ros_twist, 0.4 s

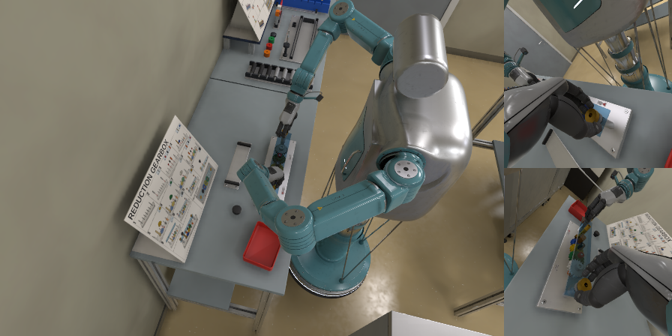R 363 -142 105, -1 0 -100, 35 94 0, 31, tips 15 24 124, 21 70 126, 4 70 125. L 366 137 104, 0 0 -100, 53 85 0, 31, tips 15 -24 125, 22 -70 125, 4 -69 125. Base. Camera 342 798 1180, 9 -56 -82, -97 -23 5

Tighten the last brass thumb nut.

right_twist: {linear: {x: 0.004, y: -0.003, z: 0.000}, angular: {x: 0.00, y: -0.02, z: 0.86}}
right_gripper: {position: 0.031}
right_thumb: {thumb_x: 0.000, thumb_y: 0.000, thumb_z: 0.000}
right_index: {index_x: 0.000, index_y: 0.000, index_z: 0.000}
right_middle: {middle_x: 0.002, middle_y: 0.000, middle_z: 0.000}
left_twist: {linear: {x: -0.001, y: 0.000, z: 0.001}, angular: {x: 0.02, y: 0.00, z: 0.89}}
left_gripper: {position: 0.031}
left_thumb: {thumb_x: 0.000, thumb_y: 0.000, thumb_z: 0.000}
left_index: {index_x: 0.000, index_y: 0.000, index_z: 0.000}
left_middle: {middle_x: 0.000, middle_y: 0.000, middle_z: 0.000}
cmd_vel: {linear: {x: 0.000, y: 0.000}, angular: {z: 0.000}}
